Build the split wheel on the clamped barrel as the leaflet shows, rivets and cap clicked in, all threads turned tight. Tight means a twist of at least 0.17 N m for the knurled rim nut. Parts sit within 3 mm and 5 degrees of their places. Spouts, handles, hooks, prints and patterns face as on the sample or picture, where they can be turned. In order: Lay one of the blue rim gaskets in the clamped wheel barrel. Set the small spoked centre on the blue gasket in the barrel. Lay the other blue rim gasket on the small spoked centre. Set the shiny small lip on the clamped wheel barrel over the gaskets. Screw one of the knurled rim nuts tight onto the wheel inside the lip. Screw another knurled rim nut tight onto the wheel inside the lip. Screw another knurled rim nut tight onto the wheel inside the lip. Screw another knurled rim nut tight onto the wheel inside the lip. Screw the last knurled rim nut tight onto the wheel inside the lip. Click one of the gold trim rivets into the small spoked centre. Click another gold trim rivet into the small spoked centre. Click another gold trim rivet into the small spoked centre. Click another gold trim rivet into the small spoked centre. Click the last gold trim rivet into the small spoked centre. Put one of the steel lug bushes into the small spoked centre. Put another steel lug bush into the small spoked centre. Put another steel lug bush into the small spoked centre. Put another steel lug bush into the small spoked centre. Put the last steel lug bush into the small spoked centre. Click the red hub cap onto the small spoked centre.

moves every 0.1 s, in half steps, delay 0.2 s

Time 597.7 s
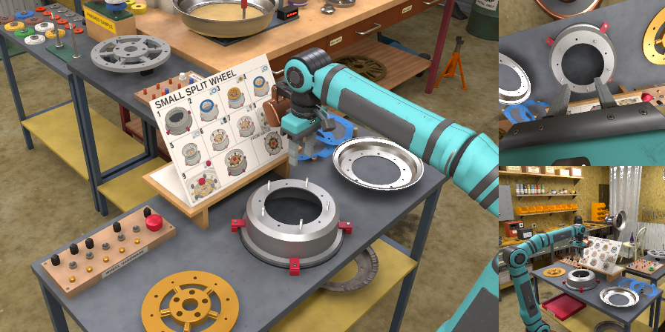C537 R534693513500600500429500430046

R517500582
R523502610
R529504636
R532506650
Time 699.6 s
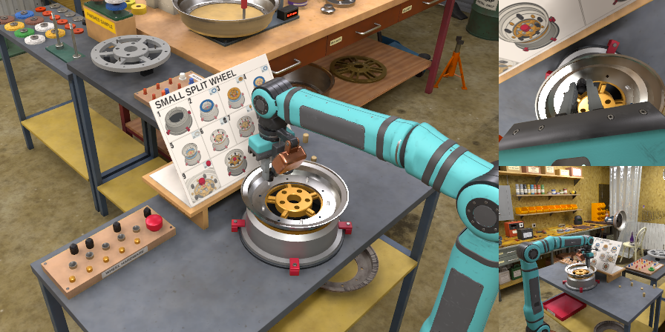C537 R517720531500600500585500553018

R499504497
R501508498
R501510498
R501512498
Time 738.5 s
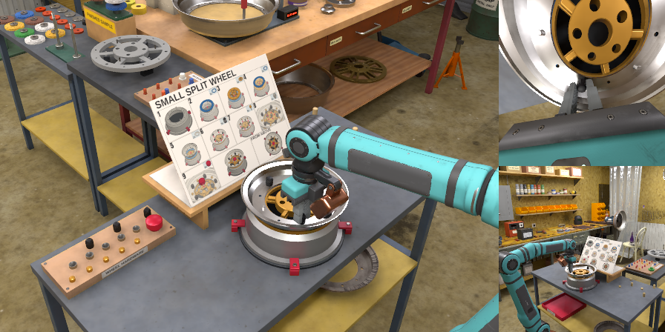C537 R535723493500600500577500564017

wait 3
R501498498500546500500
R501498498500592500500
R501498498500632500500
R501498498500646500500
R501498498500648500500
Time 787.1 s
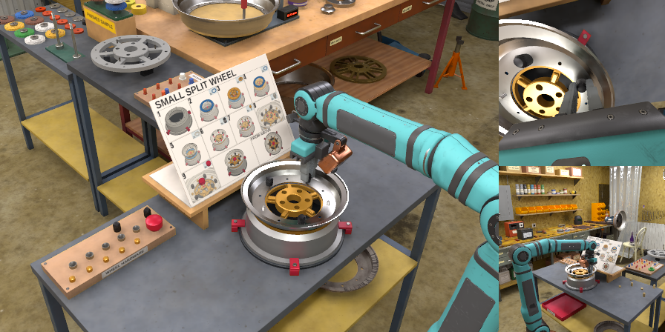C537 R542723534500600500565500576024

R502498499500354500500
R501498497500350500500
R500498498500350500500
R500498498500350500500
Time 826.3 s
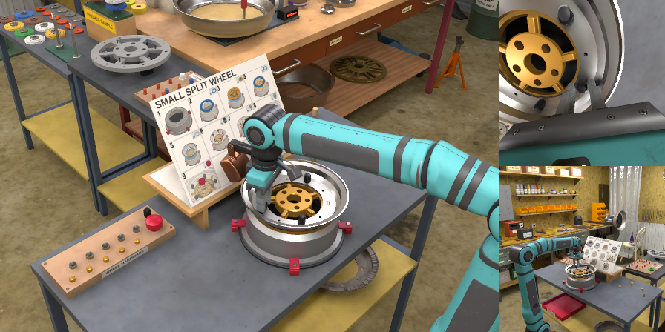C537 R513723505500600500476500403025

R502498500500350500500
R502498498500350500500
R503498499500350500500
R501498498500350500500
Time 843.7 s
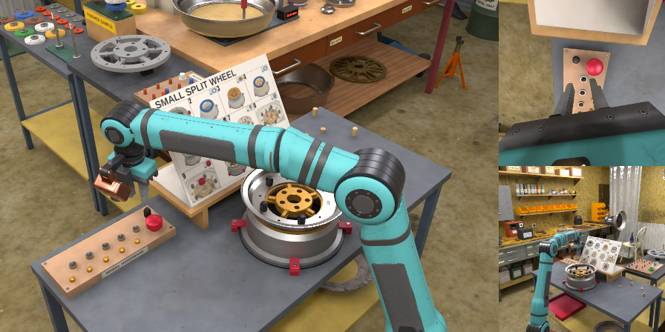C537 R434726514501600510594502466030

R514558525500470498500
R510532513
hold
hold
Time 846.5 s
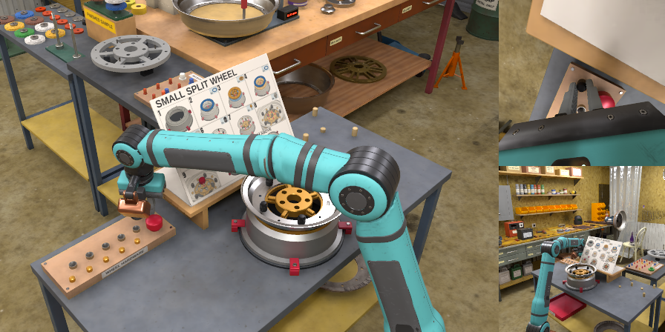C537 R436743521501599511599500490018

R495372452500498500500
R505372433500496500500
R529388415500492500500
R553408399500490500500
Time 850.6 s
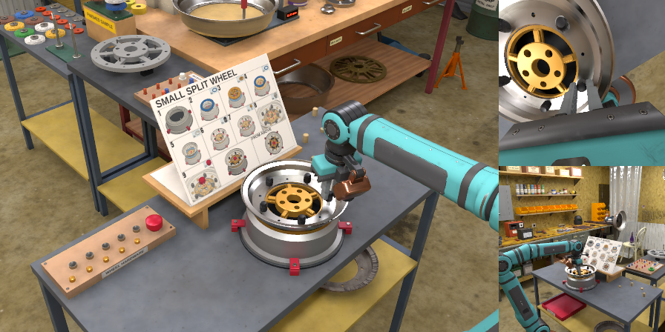C537 R554719511496599510593500537018

R501508498
R501510498
R501512498
R501512498
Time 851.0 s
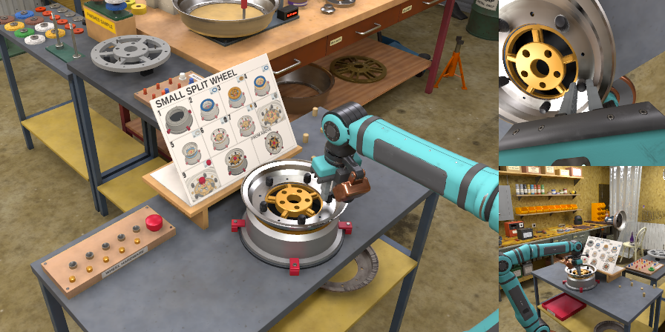C537 R554721511496599510593500537018

R501514498
R501510498500498500500
R501498498500500500500
hold
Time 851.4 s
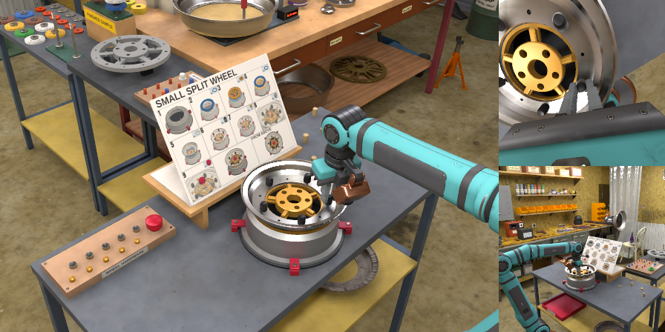C537 R554722511496599510593500538018

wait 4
R501498498500500500510
R501498498498498499509
hold
hold
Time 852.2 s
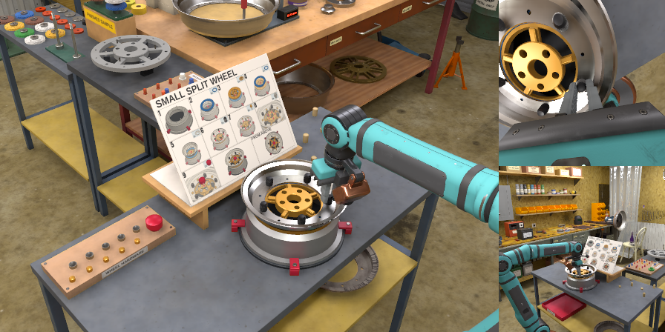C537 R554722511496599510593500537028

R501498498494500498500
R501498498485500494500
R501498498480500492500
hold
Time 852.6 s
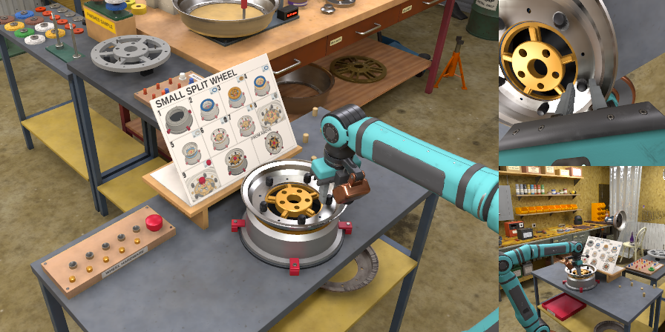C537 R554722511497600508592500538027

hold
hold
hold
R501500498500500500484
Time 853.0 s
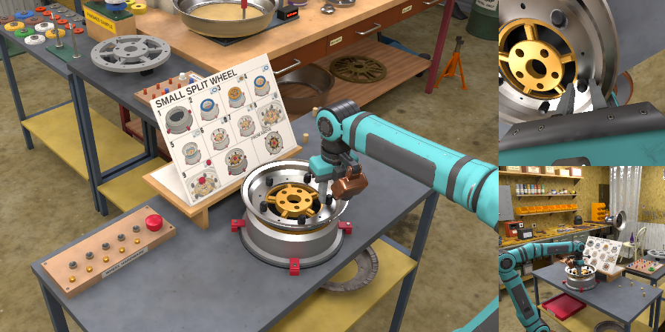C537 R554722511500600500592500538027

hold
hold
hold
R501498498500508500500
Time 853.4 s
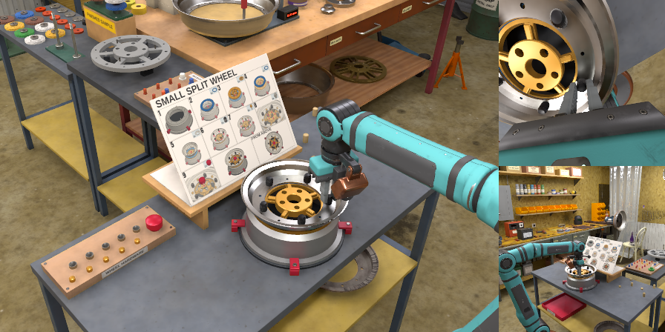C537 R554722511500600500592500538018

R501500498500546500500
R501500498500590500500
R501500498500626500500
R500500498500642500500
R500500498500646500500
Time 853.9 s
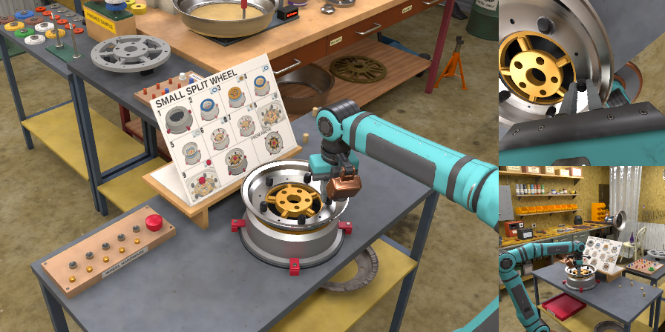C537 R554722511500600500600500502018

R500500498500648500500
R501500497500648500500
R501500497500648500500
R501500499500648500500
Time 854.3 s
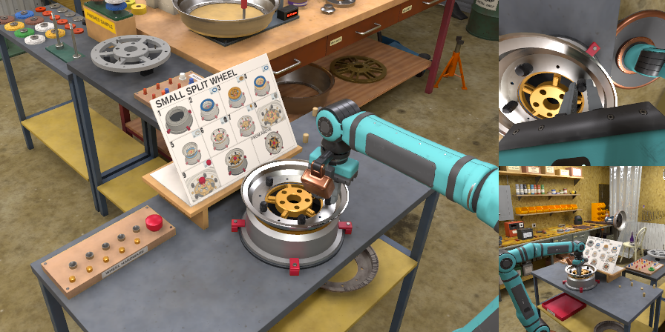C537 R554722511500600500576500436018

R501500498500646500500
R501500498500646500500
R500500498500646500500
R500500498500648500500
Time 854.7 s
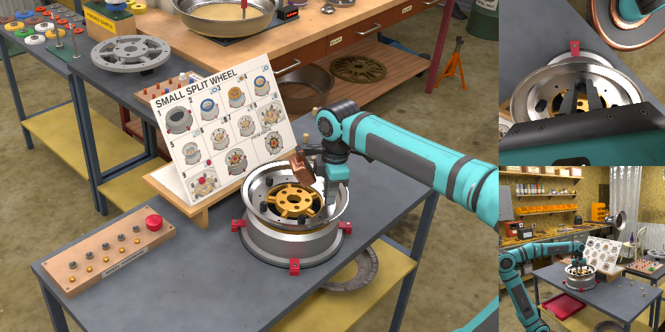C537 R554722511500600500495500400018

R501500498500648500500
R501500497500648500500
R500500497500646500500
R501500498500646500500
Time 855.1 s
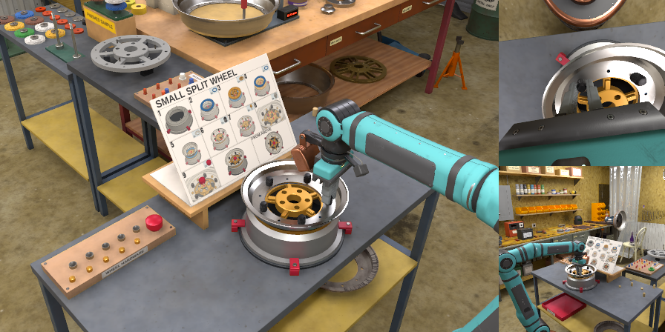C537 R554722511500600500430500428018

R501500498500646500500
R501500498500648500500
R500500498500648500500
R500500498500648500500
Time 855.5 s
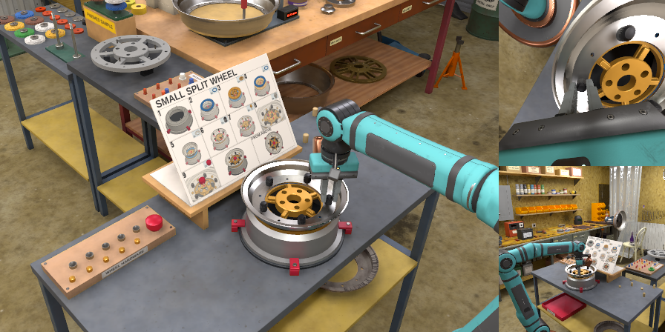C537 R554723511500600500401500512018

R501500497500646500500
R501500497500646500500
R500500497500646500500
R501500498500648500500
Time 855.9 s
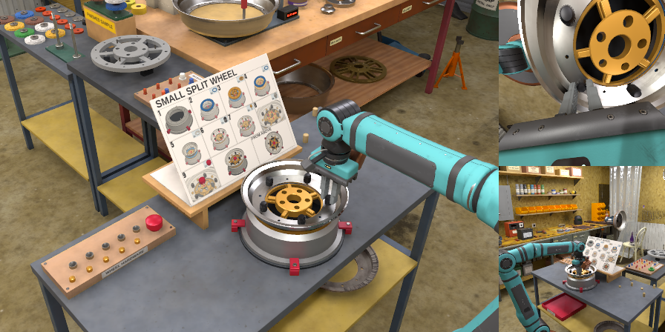C537 R554723511500600500433500575018

R501500498500648500500
R500500498500648500500
R500500498500640500500
R500500498500602500500
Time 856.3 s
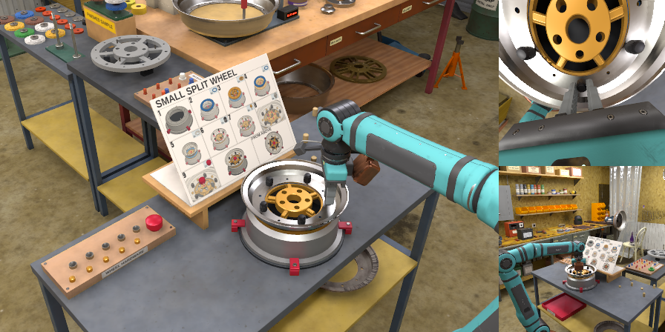C537 R554723511500600500519500598018

hold
hold
hold
hold
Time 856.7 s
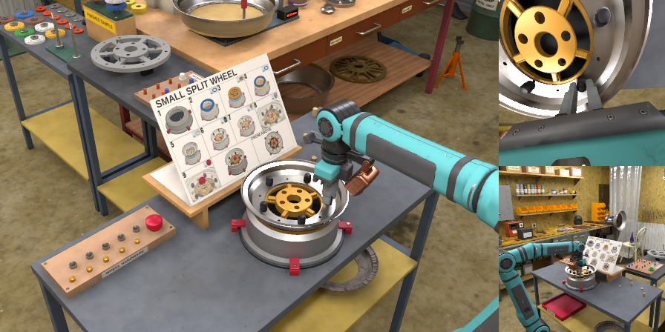C537 R554723511500600500560500580018

R500500497500500500500
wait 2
R500500497500454500510
R500500497500406500507
R502498499500368500500
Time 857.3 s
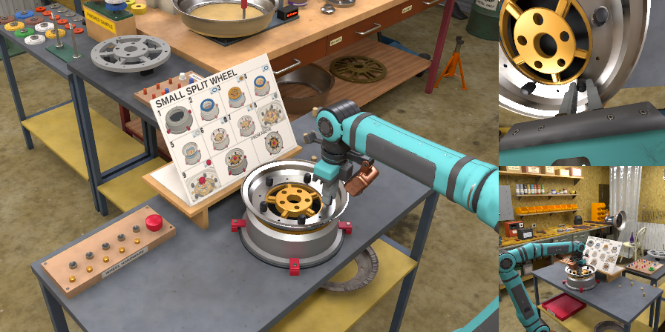C537 R554723511500600500558500582028

R502498499500354500500
R502498499500352500500
R500498498500352500500
R500498498500352500500
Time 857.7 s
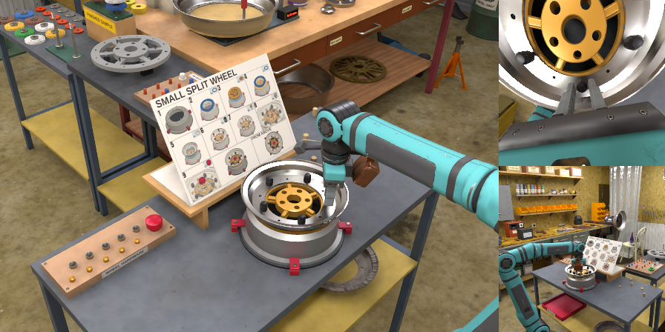C537 R554723511500600500496500600025

R501498498502352501500
R501498498502352501500
R501498499501352501500
R502498499500352500500
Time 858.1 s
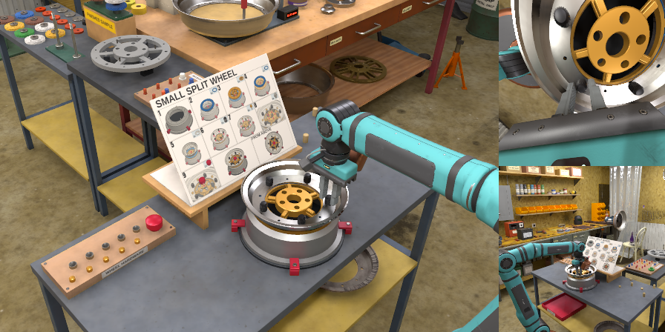C537 R554723511500600500418500557025

R502498499500350500500
R502498498500350500500
R500498498500352500500
R500498498500352500500
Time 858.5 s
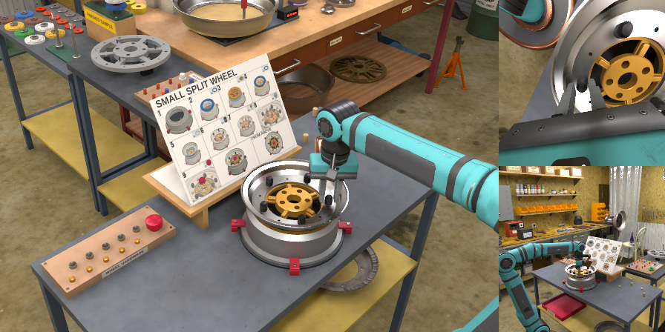C537 R554723511500600500403500477025

R501498498500352500500
R501498498500352500500
R502498499500352500500
R502498499500352500500
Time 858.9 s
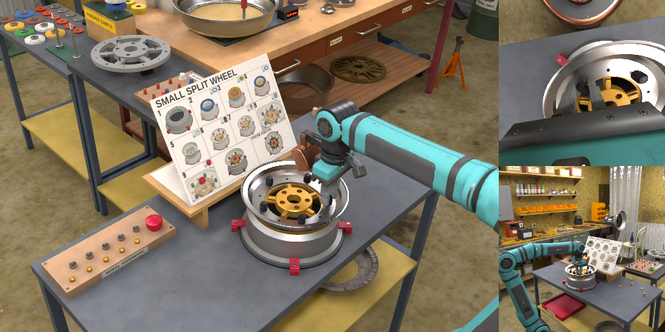C537 R554723511500600500451500413025

R502498499500352500500
R502498498500352500500
R500498498500352500500
R501498498500350500500
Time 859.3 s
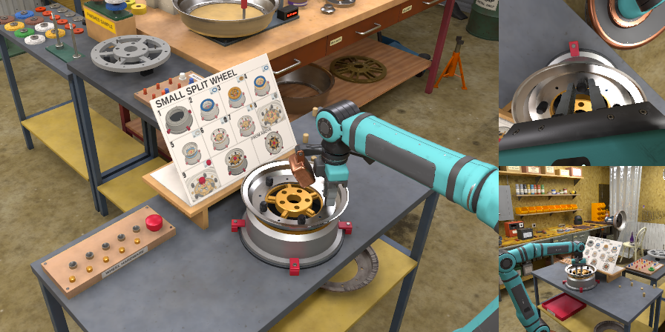C537 R554723511500600500521500402025

R501498498500350500500
R501498499499352499500
R502498499499352498500
R500498500499352498500
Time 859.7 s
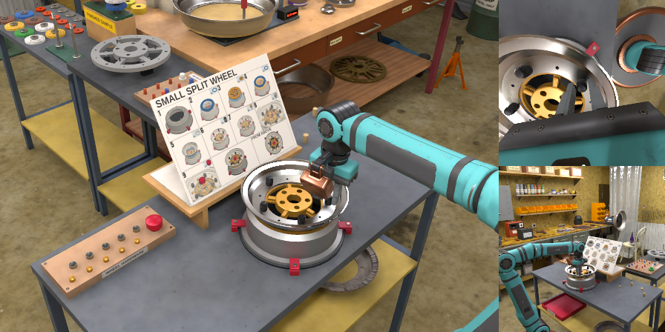C537 R554723511500600501591500459025

R500498498500358500500
R500498498500398500500
R500498498500442500500
hold
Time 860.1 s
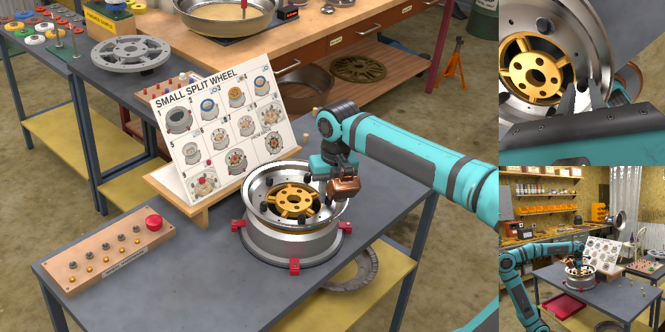C537 R554723511500600500596500528025

hold
hold
R501498498500500500486
hold
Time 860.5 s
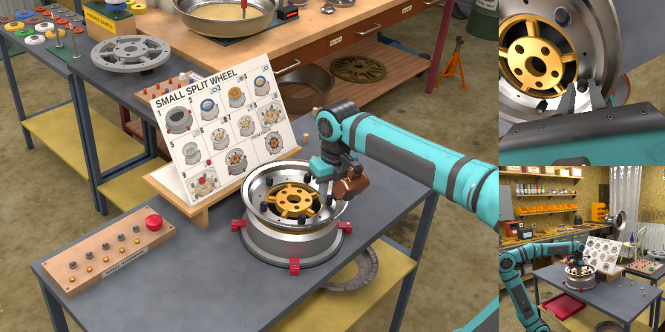C537 R554723511500600500590500543025

hold
hold
R501498498500508500500
R501498498500548500493
R501498498500592500500
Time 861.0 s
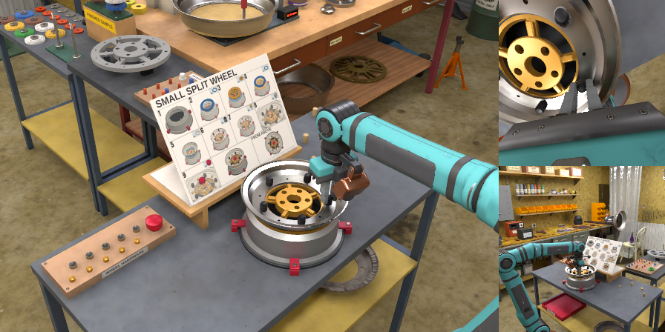C537 R554723511500600500590500543017

R501498498500628500500
R500498498500644500500
R500498498500648500500
R500498498500650500500
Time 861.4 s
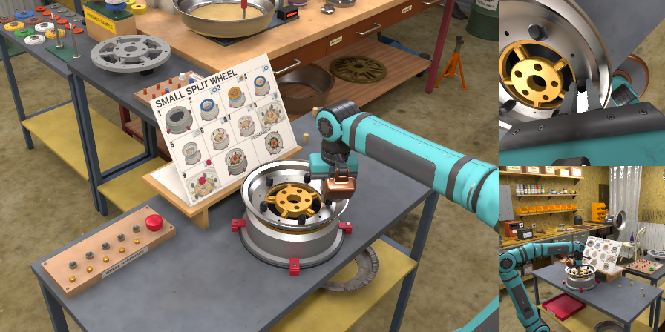C537 R554723511500600500599500486017

R501498497500650500500
R501498497501650502500
R500498497501650501500
R501498498500650500500
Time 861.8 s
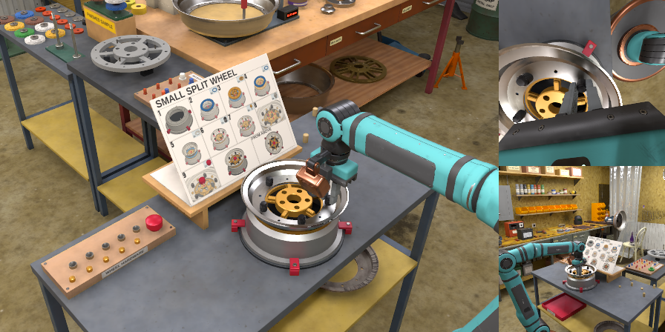C537 R554723511500600500564500423017

R501498498500650500500
R500498498500650500500
R500498498500650500500
R500498498500650500500
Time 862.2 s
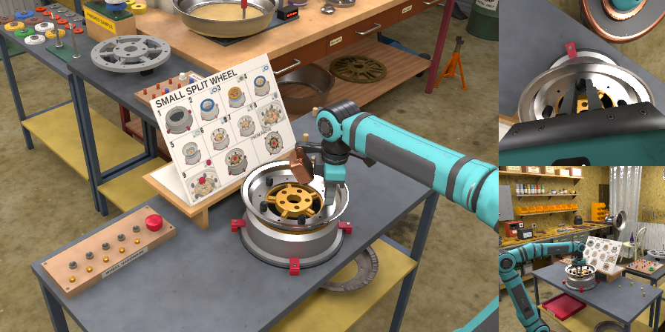C537 R554723511500600500476500403017

R499498498500650500500
R500498497500650500500
R501498498500650500500
R501498498500650500500
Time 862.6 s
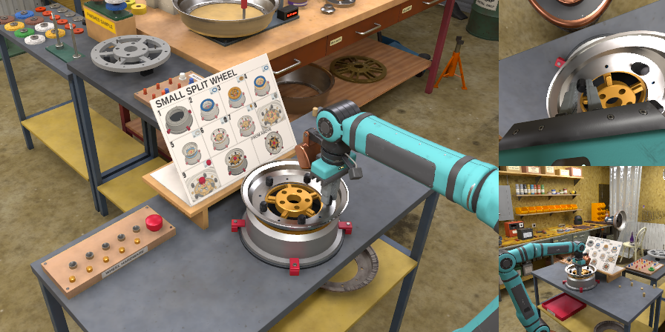C537 R554723511500600500417500444017

R501498498500650500500
R500498498500650500500
R500498498500650500500
R501498497500650500500
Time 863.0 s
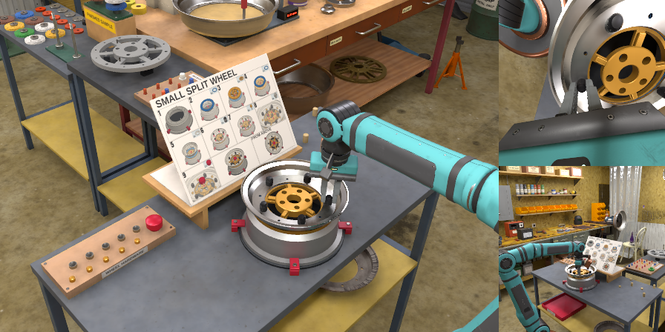C537 R554723511500600500406500534017

R501498497500650500500
R501498499500650500500
R501498498500650500500
R501498498500650500500
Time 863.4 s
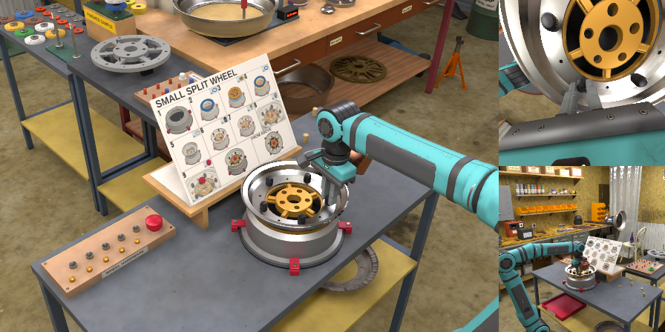C537 R554723511500600500462500593017

R500498498500650500500
R500498498500642500500
R501498498500604500500
hold
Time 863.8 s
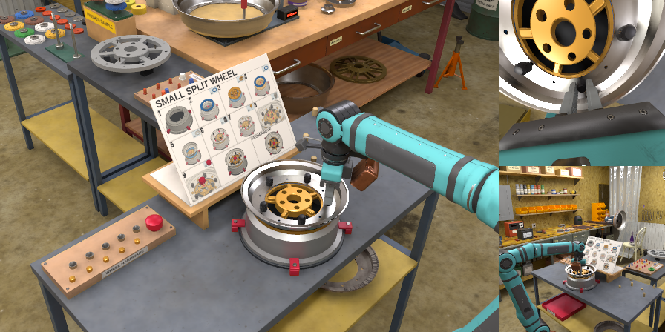C537 R554723511500600500543500590017

R501498497500522500500
hold
hold
hold
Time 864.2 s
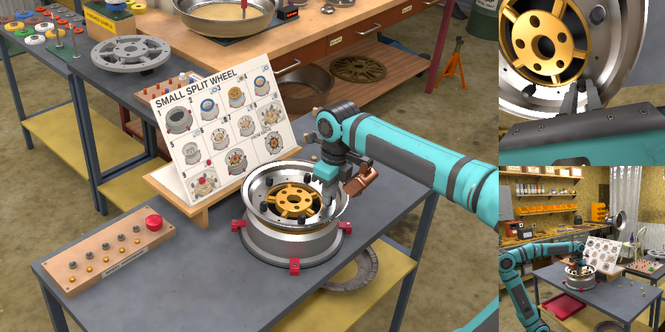C537 R554723511500600500565500576017

R500498497500452500510
R500498497500406500508
R500498497500366500500
R502498499500354500500
R502498499500350500500
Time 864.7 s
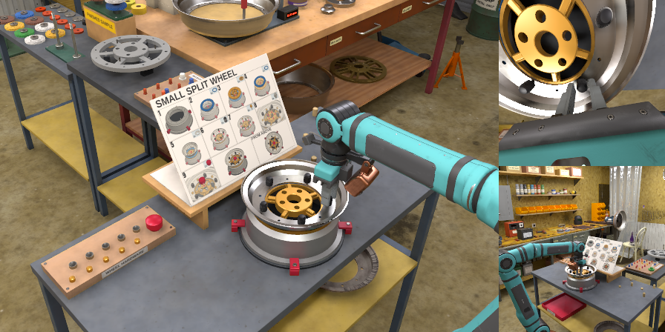C537 R554723511500600500549500587025

R502498500500350500500
R500498498500350500500
R501498498500350500500
R501498498500350500500
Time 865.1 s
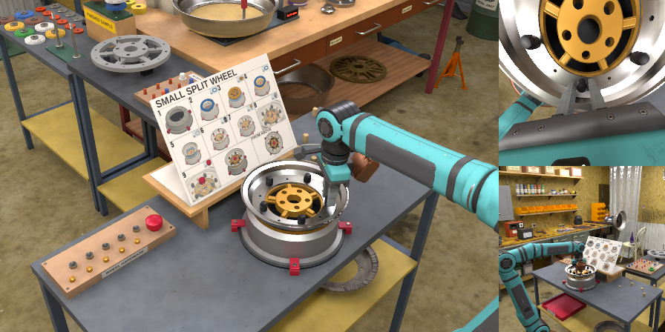C537 R554723511500600500460500592025

R501498499501350501500
R502498499501350502500
R501498497501350502500
R502498498500350500500
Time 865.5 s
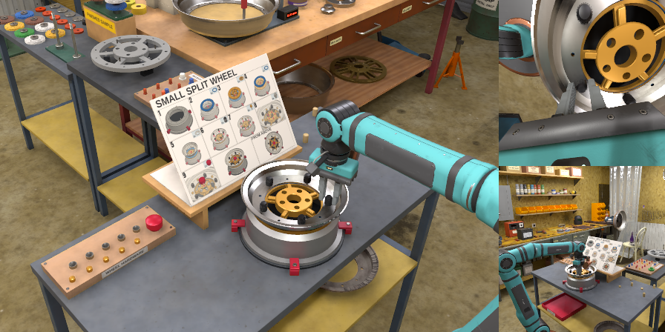C537 R554723511500600500405500532025

R500498498500350500500
R500498498500350500500
R501498498500350500500
R501498498500350500500
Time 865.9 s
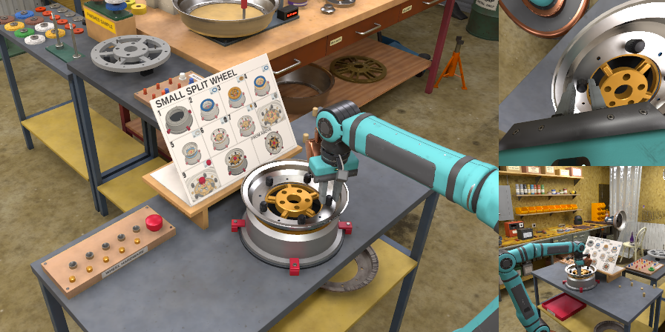C537 R554723511500600500413500451025

R501498499500350500500
R502498499500350500500
R502498499500350500500
R502498500500350500500
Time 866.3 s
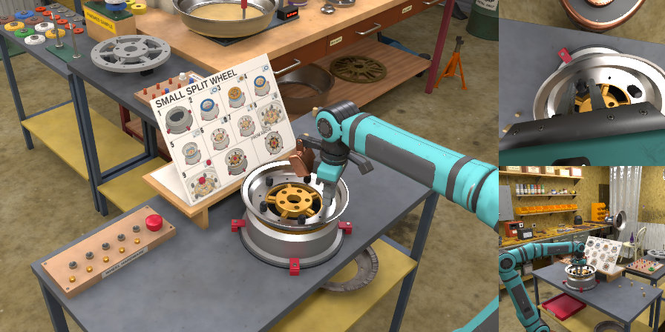C537 R554723511500600500478500402025

R500498498500352500500
R501500498500352500500
R501498498500350500500
R501498498500350500500
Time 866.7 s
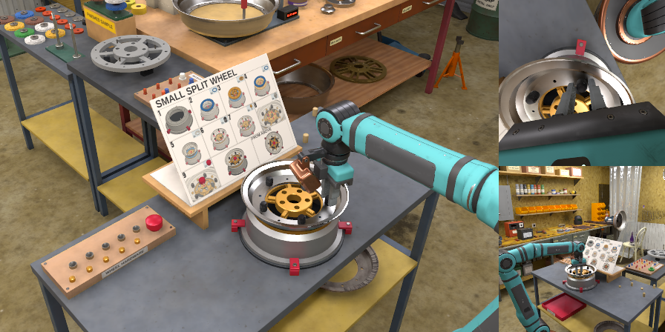C537 R554723511500600500558500418025

R502498499500350500500
R501498497500350500500
R500498498500358498500
R500498498500396498500
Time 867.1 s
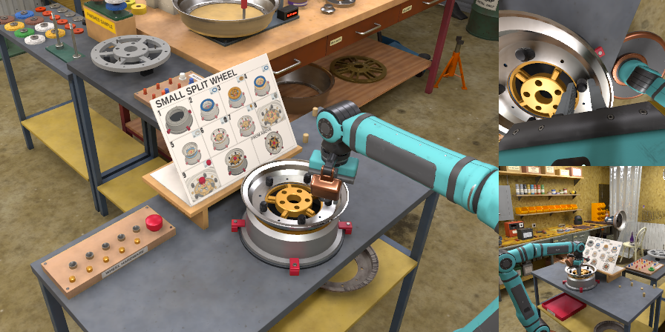C537 R554723511500600501599500488025

hold
R503498499500478500500
R503498499
hold
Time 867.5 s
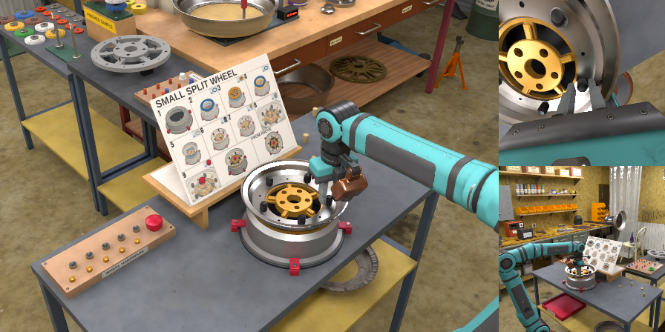C537 R554723511500600500591500541025

R501498498500502500486
hold
hold
R501498498500500500500
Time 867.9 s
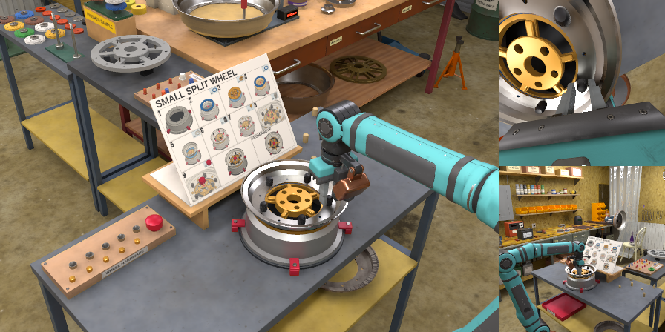C537 R554723511500600500590500543018

R501498498500508500500
R501498498500546500500
R501498498500592500500
R501498498500628500500
R500498498500644500500
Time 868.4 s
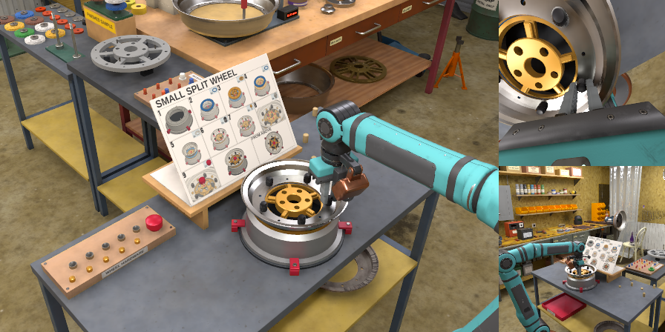C537 R554723511500600500595500532018

R500498498500648500500
R500498498500650500500
R501498497500650500500
R502498499500650500500
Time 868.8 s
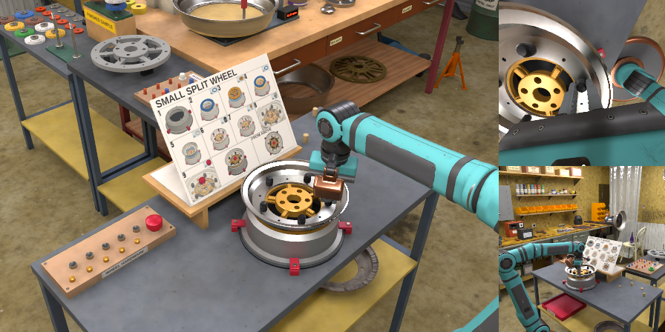C537 R554723511500600500590500456018

R501498499500650500500
R501500498500650500500
R501500498500650500500
R500500498500650500500
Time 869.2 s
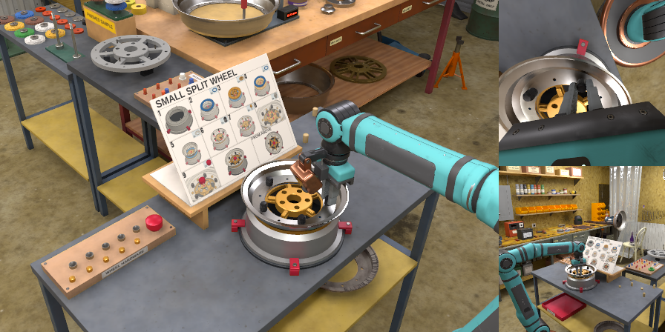C537 R554723511500600500527500404018

R500500498500650500500
R501500498500650500500
R501500497500650500500
R500500497500650500500
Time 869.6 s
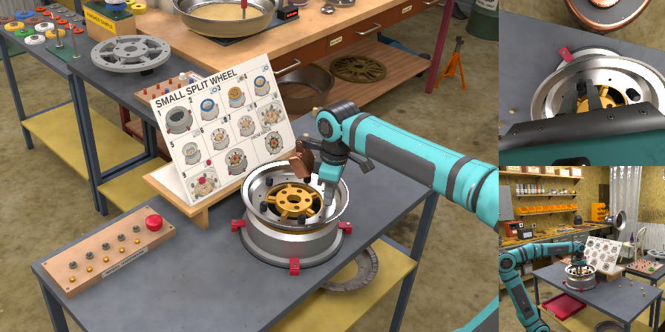C537 R554723511500600500456500410018

R501500498500650500500
R501500498500650500500
R501500498500650500500
R500500498500650500500
